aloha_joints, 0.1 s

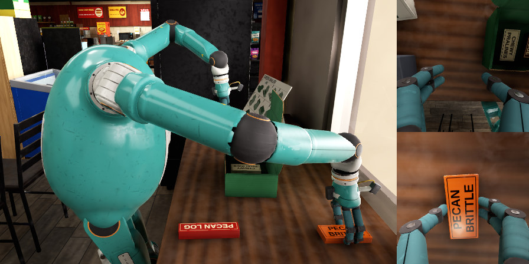R joints 64 61 -67 72 -101 69 -53, 552 -388 20, 13 -4 -99, -21 -98 1, 51, tips 0 -34 146, 12 34 147, -12 34 146. L joints 108 72 -103 120 -86 62 -39, 418 205 173, 15 -4 -99, -29 -96 0, 67, tips 0 43 146, 12 -41 147, -12 -41 147. Torso joints 487. Base. Camera 27 -973 527, 21 92 -32, 97 -23 -1
[1.893, 1.259, -1.803, 2.099, -1.498, 1.090, -0.688, 0.53, 0.000, 0.043, 0.146, 0.012, -0.041, 0.147, -0.012, -0.041, 0.147, 1.119, 1.073, -1.163, 1.256, -1.764, 1.209, -0.920, 0.40, 0.000, -0.034, 0.146, 0.012, 0.034, 0.147, -0.012, 0.034, 0.146, 0.487, 0.000, 0.000, 0.000]

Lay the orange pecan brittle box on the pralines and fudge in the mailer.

[1.893, 1.260, -1.803, 2.100, -1.498, 1.090, -0.687, 0.53, 0.000, 0.043, 0.146, 0.012, -0.042, 0.147, -0.012, -0.042, 0.147, 1.139, 1.101, -1.154, 1.292, -1.751, 1.240, -0.917, 0.29, 0.000, -0.025, 0.144, 0.012, 0.026, 0.146, -0.012, 0.026, 0.145, 0.487, 0.000, 0.000, 0.000]
